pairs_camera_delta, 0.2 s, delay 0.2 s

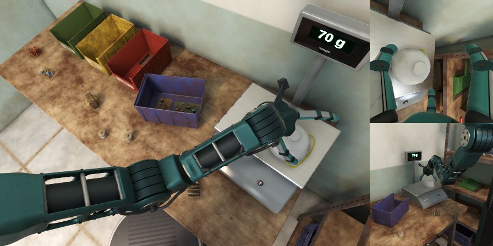R 313 20 617, 81 24 54, 33 57 -75, 148, tips 0 -84 152, 73 42 152, -73 42 152. Camera 801, -13 -45 -88

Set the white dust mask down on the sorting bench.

position x=+6 y=+19 z=+42 grip=-3 thumb thumb_x=+0 thumb_y=+3 thumb_z=+1 index index_x=-4 index_y=-2 index_z=+1 middle middle_x=+4 middle_y=-2 middle_z=+1
